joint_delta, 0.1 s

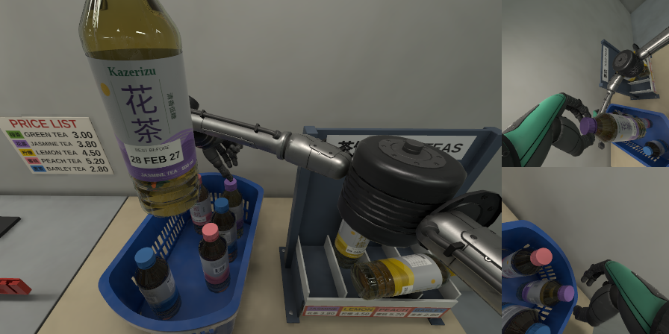R joints 95 -8 -86 55 43 -94 53, 610 53 256, -3 -42 -91, 100 -3 -2, 45, tips 15 17 124, 24 77 125, 7 77 125, -10 40 66, -22 40 59. L joints 149 42 -74 107 112 -95 17, 326 81 625, 31 25 -92, -63 77 0, 24, tips 14 -28 124, 24 -67 125, 6 -66 125, -10 -43 56, -22 -42 51. Torso joints 241. Base. Head 0 28. Camera 149 0 590, 82 0 -58, 0 -100 0

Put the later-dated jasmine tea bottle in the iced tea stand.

R480496491494488506518498t500501500i500498500m500498500r500500500l500500500 L501499500497500499499485t504469487i497519494m500515493r499500500l500500500 B500500500
